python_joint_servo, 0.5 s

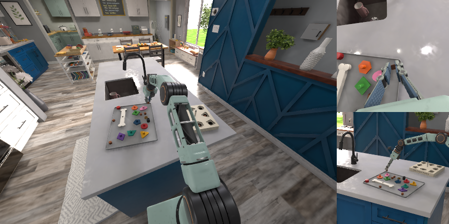R joints 3 63 12 47 -3 44 -17, 832 65 65, 45 15 -88, 32 -95 0, 16. Torso joints 405. Base. Head -16 41. Camera 2 113 630, 73 -20 -65, -27 -96 0
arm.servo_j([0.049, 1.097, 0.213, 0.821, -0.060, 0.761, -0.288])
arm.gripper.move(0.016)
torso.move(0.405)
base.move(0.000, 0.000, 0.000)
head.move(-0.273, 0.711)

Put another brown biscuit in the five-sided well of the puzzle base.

arm.servo_j([0.189, 0.820, 0.200, 1.227, -0.023, 0.634, -0.263])
arm.gripper.move(0.014)
